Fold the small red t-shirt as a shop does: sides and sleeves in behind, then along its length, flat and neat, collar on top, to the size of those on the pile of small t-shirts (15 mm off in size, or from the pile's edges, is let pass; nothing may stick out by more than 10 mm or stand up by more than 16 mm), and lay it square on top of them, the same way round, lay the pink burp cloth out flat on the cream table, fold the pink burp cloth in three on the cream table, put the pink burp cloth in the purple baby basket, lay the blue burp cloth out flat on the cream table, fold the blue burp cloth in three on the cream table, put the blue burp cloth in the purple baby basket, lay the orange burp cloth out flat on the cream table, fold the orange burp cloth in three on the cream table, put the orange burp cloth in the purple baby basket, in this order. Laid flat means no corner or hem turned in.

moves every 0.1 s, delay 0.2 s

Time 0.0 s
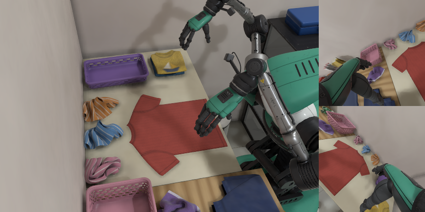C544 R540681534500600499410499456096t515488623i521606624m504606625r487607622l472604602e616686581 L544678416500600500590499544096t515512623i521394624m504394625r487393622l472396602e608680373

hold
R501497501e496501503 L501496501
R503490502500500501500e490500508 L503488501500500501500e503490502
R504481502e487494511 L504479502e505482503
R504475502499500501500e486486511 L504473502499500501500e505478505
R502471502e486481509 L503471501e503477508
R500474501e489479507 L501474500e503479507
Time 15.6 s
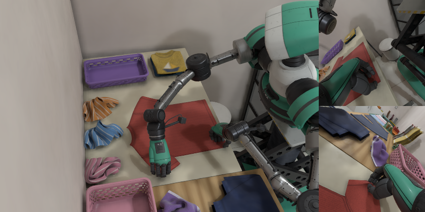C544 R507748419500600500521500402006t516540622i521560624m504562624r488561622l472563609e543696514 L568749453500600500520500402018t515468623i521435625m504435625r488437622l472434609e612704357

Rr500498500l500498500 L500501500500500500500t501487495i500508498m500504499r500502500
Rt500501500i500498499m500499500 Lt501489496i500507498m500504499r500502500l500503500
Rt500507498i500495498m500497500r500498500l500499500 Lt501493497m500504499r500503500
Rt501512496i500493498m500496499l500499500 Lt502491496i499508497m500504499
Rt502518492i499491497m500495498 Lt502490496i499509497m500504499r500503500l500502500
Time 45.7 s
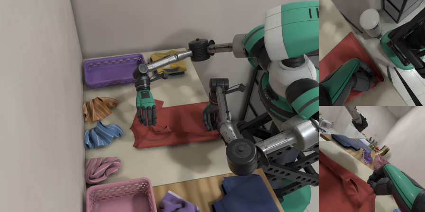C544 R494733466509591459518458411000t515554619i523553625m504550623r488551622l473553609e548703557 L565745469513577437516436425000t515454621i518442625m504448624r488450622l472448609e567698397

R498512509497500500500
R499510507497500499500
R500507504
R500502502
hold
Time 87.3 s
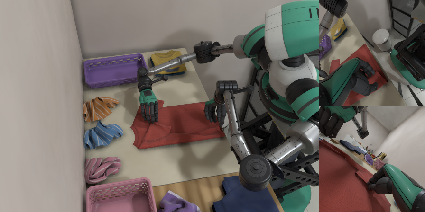C544 R497745481514582444519443420000t513541626i521547624m503552626r487547622l473549609e556711564 L564736471507594467519466408025t515473624i521433625m504433625r487433621l472431609e575699383

L497505506499500500500t500502500i500498500m500499500r500499500l500498500
L497506506i500499500m500499500l500499500
L498507505499500500500i500499500m500498500r500498500l500499500
L499508504499500500500i500499500m500499500l500499500
L498508503499500500500
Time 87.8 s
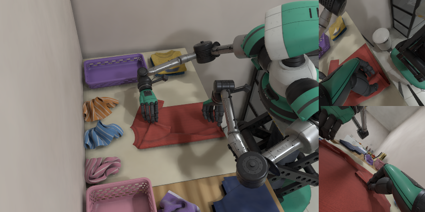C544 R497745481514582444519443420000t513541626i521547624m503552626r487547622l473549609e556711564 L562738474507593465519464409028t515475624i521432625m504432625r487432621l472429609e573700387

L499509501499500500500
L500511500
L501510499
L501508498
L501505497
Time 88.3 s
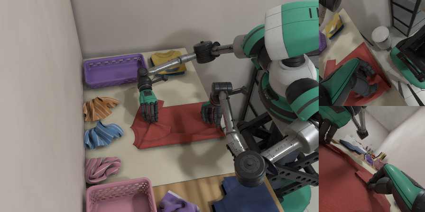C544 R497745481514582444519443420000t513541626i521547624m503552626r487547622l473549609e556711564 L562743475507593463519462409029t515475624i521431625m504431625r487430621l472428609e573702388

L501502495
L501500493
L502500492
L502500491
L502500492
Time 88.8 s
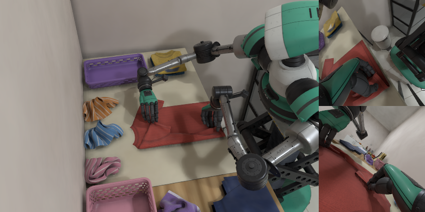C544 R497745481514582444519443420000t513541626i521547624m503552626r487547622l473549609e556711564 L562746473507593463519463409029t515475624i521431625m504431625r487430621l472428609e575703386

L501499495
hold
hold
hold
hold
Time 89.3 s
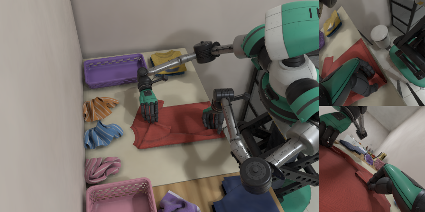C544 R497745481514582444519443420000t513541626i521547624m503552626r487547622l473549609e556711564 L563746470507593463519463409029t515475624i521431625m504431625r487430621l472428609e576703383

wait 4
Lt500498500i500503500m500503500r500502500l500503500
L500500501t500496499i500502499m500501499r500506500l500506500
L500501502t500498500i500502500m500502500r500501500l500502500
L500501503r500505500l500504500
L500501503t500497500i500502500r500504500l500503500
L500501503t500499500m500502500r500502500l500502500
L500501503t500496500i500505500m500505500r500505500l501505500
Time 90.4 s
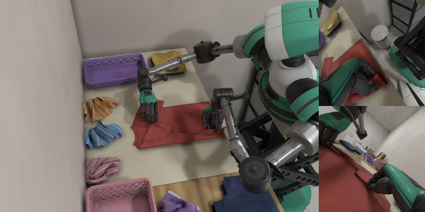C544 R497745481514582444519443420000t513541626i521547624m503552626r487547622l473549609e556711564 L563746471507593463519463409025t515473624i521433625m504433625r487435621l472433609e576703384

L500501503t500496500m500505500l500505500
L499501503i500504500m500505500r500505500l500505500
L499501503t500496500i500505500m500505500r500505500l500505500
L500501503t500496500m500505500r500505500l500505500
Lt500496500i500505500m500506500r500505500l500505500
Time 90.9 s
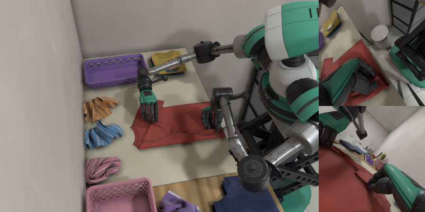C544 R497745481514582444519443420000t513541626i521547624m503552626r487547622l473549609e556711564 L562747472507593463519463409014t515468624i521439625m504439625r487441621l472440609e575703385

Lt500496500i500505500m500506500r500505500l500505500
Lt500496500i500505500m500506500r500505500l501505500
Lt500496500i500505500m500506499r500505500l501505500
Lt500495500i500505500m500506499r500505500
Lt500495500i500506499m500506499
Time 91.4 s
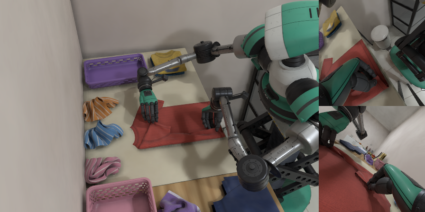C544 R497745481514582444519443420000t513541626i521547624m503552626r487547622l473549609e556711564 L562747473507593463519463409000t515462624i521446626m504448626r487449622l472448609e575704386

Lt500493499i500507498l500501500
Lt500492497i499506498m501504498
Lt500487496i499507498m501504498
Lt501483494i498509496m501505497
hold
hold
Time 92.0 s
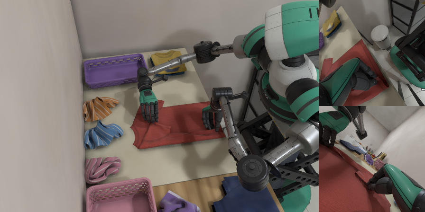C544 R497745481514582444519443420000t513541626i521547624m503552626r487547622l473549609e556711564 L562747473507593463519463409000t515462625i522449626m504451626r487453622l473451609e575704386

hold
L501498501
L502496502
L503496502
L504496502
L504497502
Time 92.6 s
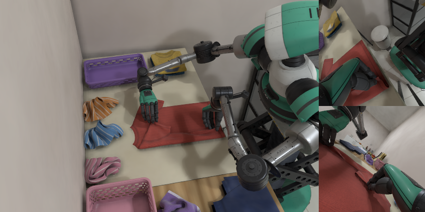C544 R497745481514582444519443420000t513541626i521547624m503552626r487547622l473549609e556711564 L563746473507593463519463409000t515462625i521450625m504452626r487453622l473451609e575704386

L504499502
L505500502e498498501
L505501502e498498501
L505502502
L504502502
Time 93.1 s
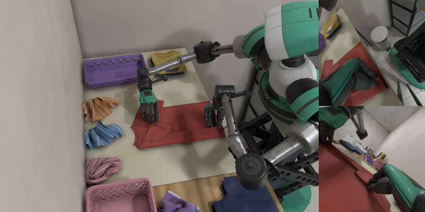C544 R497745481514582444519443420000t513541626i521547624m503552626r487547622l473549609e556711564 L565745474507593463519463409000t515462625i521450625m504452626r487453622l473451609e574703387

hold
hold
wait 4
R501500501500501500500
R502500502500502500500
R503500503500502500500
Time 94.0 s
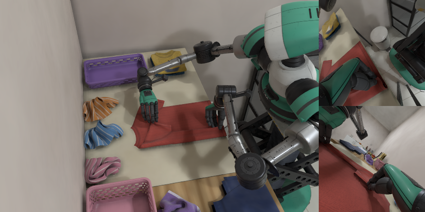C544 R497745481514582444519443420000t513541626i521547624m503552626r487547622l473549609e556711564 L566746475507593463519463409000t515462625i521450625m504452626r487453622l473451609e574703388

R503500502500502500500 L501500500
hold
hold
hold
hold
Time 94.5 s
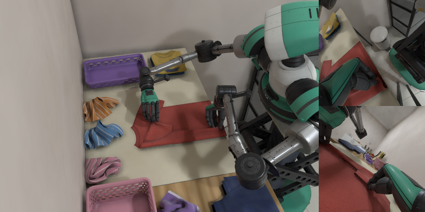C544 R498745482512582444517443420000t513541626i521547624m503552626r487547622l473549609e557712567 L566746475507593463519463409000t515462625i521450625m504452626r487453622l473451609e574703388

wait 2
R500498502t503516495i499495498m501495498r500501500 L500498501t501484495i500507497m500503498r500499500l500499500
R500497504t503512496i500497499l500501500 L500497501t501488496i500504498m500501498r500497500l500498500
R499497505t502501499i500505501m501502499r500507500l499506500 L500496503t500498498i500496500m500493499r500490500l499490501
R499498506t502503499i500502501m501498499r500503500l500503500 L499497504t500496499i500495501m500496500r500495500l500495500
R499498508t502497499i500502499m500504499r500507500l500506500 L499497505t501501499i500491500m500491501r500492500l499492500
R499498509t502491498i500507499m500510499r500511500l500507500 L499496505501500500500t501508499i500486498m500489500r500489500l500490500
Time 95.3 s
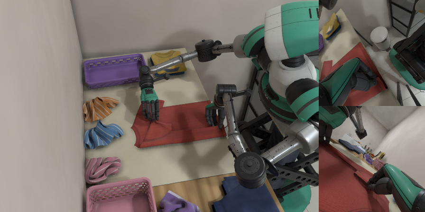C544 R497745484512582444517443420000t513540625i521549625m504553626r487550622l472552609e558711567 L566745476507593463519463409000t514463625i521450626m504448625r487448622l472445610e573703388

R498498508502500500500t503484497i501517501m500517499r500515500l500511500 L500495504502500500500t501513499i500483497m500488500r501491500l500491500
R499497508503500501500t501489499i500515501m500511500l500508500 L500494503503500501500t500509500i500490499r500491500l501493500
R499495507504500501500t500494501i500510501l500508500 L500494503503500501500i500497501l501495499
R499494507505500501500m500499501l500506500 L499494503503500501500
R499494507505500501500t500501501m500499500l500504500e499489505 L499494503503500500500r500499500l500498500
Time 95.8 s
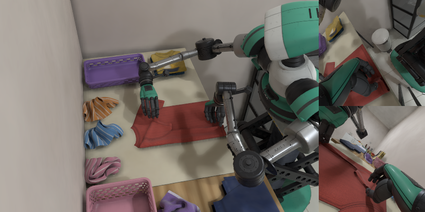C544 R497743488512583446517445418024t516527623i521564625m504567625r487566622l472564609e558710569 L566743478507594466519466408025t515473624i521432624m504434625r488435622l472434610e573703389

R499493507504500501500 L500493503503500500500
R499492506504500501500 L500493503503500501500
R499492505504500500500 L500494502502500501500
R499492505504500500500 L500494501502500500500
R499493504504500501500 L500494501502500500500
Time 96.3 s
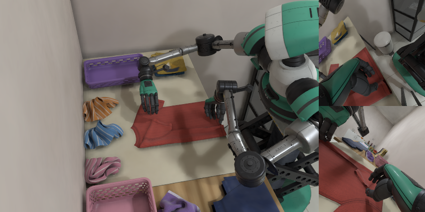C544 R496740492510588453518452414023t515527625i521566626m504566625r487567622l472569609e558706571 L565740480506596471519471406024t515473624i521434625m504434625r487433622l472431609e573702389

R500493504503500501500 L500494500502500500500
R500494503503500501500 L501494500502500501500
R500496502
L500499500
hold
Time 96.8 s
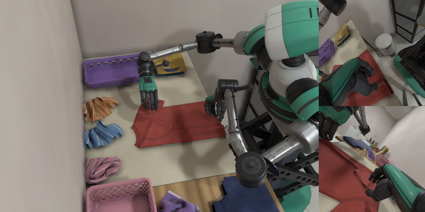C544 R495737494509591459518458411023t515528625i521566626m504566625r487567622l472569609e557703573 L565737480505597475520474405024t515473624i521434625m504434625r487433622l472431609e573702388

hold
R499499505502500500500 L499500507502500500500
R497499511504500500500 L498500514504500500500i500499500
R496500514506500501500 L498500518504500501500i500500501
R496501514506500501500 L498500518504500501500
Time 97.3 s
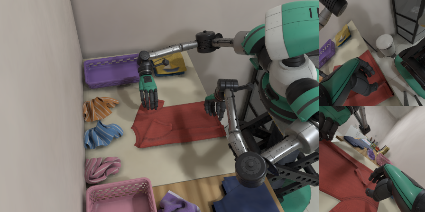C544 R495737496509591461518460410023t515528625i521566626m504566625r487567622l472569609e557702573 L565737482505597476520476405024t515473624i521434625m504434625r487433622l472431609e573702388

R497500515507500501500 L497501519505500501500i500501500
R496500516508500502500 L497501520506500501500t500499500m500501500r500501500l500501500
R496501516508499502500 L497502521507500501500
R496502516508499501500i500499500r500499500l500499500 L498503522507500501500
R495502516509500501500 L497504522507500502500
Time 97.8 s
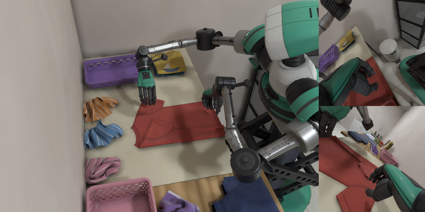C544 R492737504506596472519472406023t515528625i521566626m504566625r487567622l472569609e557699574 L563737493503599485520485403023t515473624i521434625m504434625r487433622l472432609e571705394

R496503516509500502500 L497504521507500502500
R496504515508500502500 L497504520507500502500
R496504515508500502500 L497505520506500501500
R496507515507500501500 L497506520505500501500
R496509514505500501500e499496501 L497508519504500501500
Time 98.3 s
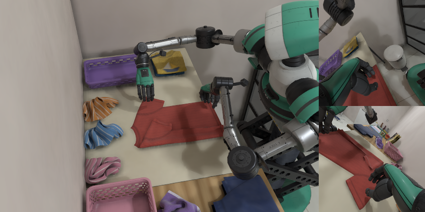C544 R490739513503599487520487403023t515528625i521565626m504566625r487566622l472568609e556697574 L561740504500600497520497402023t515472624i521434625m504435625r487434622l472432609e571709400

R497510511504500501500 L498510517503500501500
R498511509504500501500 L498512514
R499512505 L499513508502500501500e501504504
R500511501501500500500 L500512503
R501506500501500500500 L500507500
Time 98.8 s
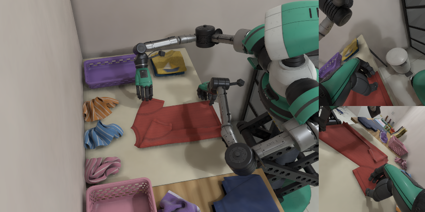C544 R488745520501600496521496402023t515528625i521565626m504566625r487566622l472568609e556696575 L559745514499600502520502402023t515472624i521434625m504435625r487434622l472432609e571713406

R501502500 L500503500
hold
hold
R500501500 L500501500
R500503500 L500503500
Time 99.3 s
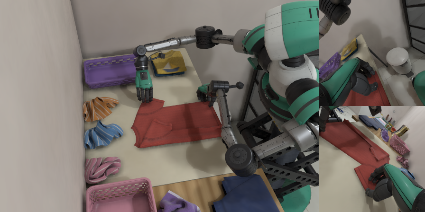C544 R488747520501600497521497402023t515528625i521565626m504566625r487566622l472568609e556697574 L559748514499600503520503402023t515472624i521434625m504435625r487434622l472432609e572714406

hold
hold
R500501500
R500502500t499501500
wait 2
R500502499503500501500
R500502499506500501500 L500502500
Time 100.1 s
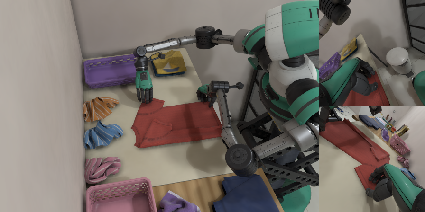C544 R488748520501600497521497402022t515528625i521565626m504566625r487566622l472568609e556697574 L559749514499600503520503402023t515472624i521434625m504435625r487434622l472432609e572714406

R500502499 Lt500499500
R500502500502500500500
Ri500501500m500499501
hold
hold
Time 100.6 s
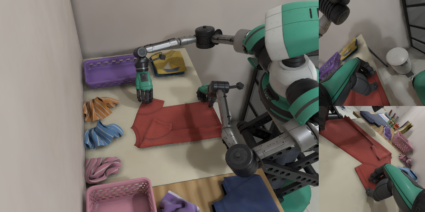C544 R488748520500600503521503402022t515529625i521565626m504566625r487566622l472568609e556696574 L559749514499600503520503402022t515472624i521434625m504435625r487434622l472432609e572714406

Rt500499499
Rt500501499r500498500l500498500 Lt500498500i500502500m500502500r500502500l500502500
R500502500t501505499i500498500m500499500r500493500l500494500 L500502499t500497500m500501500r500506500l500506500
R500502499t501510498i500495499m500497499 L500502498t501492498i500504499m500502499
R500502498t501511498i499494499 L500502498t501489497i500506499m500503499r500505500l500505500
R500502498t501508498m500498499l500498500 L500501498i500505499m500503499
R501501498t500505499i500497499m500498500 L501500498
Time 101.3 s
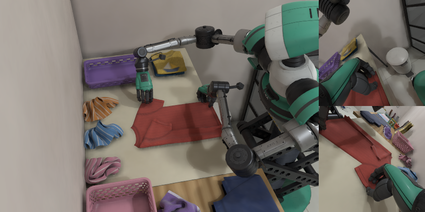C544 R488748519500600503521503402015t515533623i521563625m504564625r487560622l472563609e556697574 L559749514499600503520503402017t515469624i521436625m504436625r487439622l472437609e572714405

R501501498t500503499r500499500l500498500 L501500498t500497500m500502500r500501500l500501500
R501501498i500498499m500499500r500498500 L500500498t500498500i500502500r500501500l500501500
R501501498t500502500m500499500l500498500 L500500498t500498500m500502500r500502500l500502500
R500501498i500499500 L501500498t500498500i500503500m500502500r500502500l500502500
R500500497 L501500498t500497499i500503499m500502499r500503500l500502500
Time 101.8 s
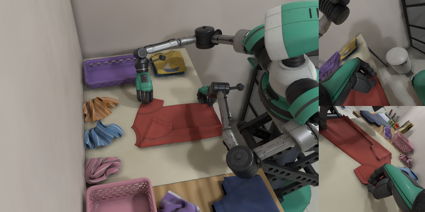C544 R488749518500600503521503402002t516542621i521558624m504560624r487558622l472560609e556697574 L560749513499600503520504402004t516459622i521441624m504440624r487441622l472440609e572714404

Rt500502499i500499500r500499500 L500500498m500502500l500502500
R501501498i500498500m500499500l501499500 L500500498t500497499i500503499m500502500r500502500
Rt500502499r500499500
R500500499
Lt500497499m500501500r500501500l500501500
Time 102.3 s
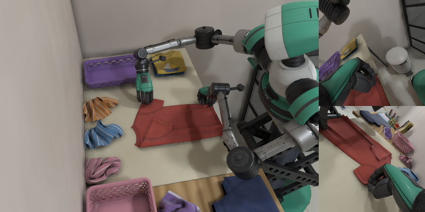C544 R488749517500600503521503402001t516542621i521557624m504558624r487556622l472559609e555697573 L560749512499600503520504402000t516458622i521443624m504442624r487445622l472443609e573714403

hold
R500500500
R500495500 L501498499t500496499
R499489499 L501496499501500500500
R499485498t500503500r500499500 L500495499
R500484497l500499500 L501495500502500500500i499504499m500502499r500501500l501501500
R500484496501500500500i500498499 L501495500
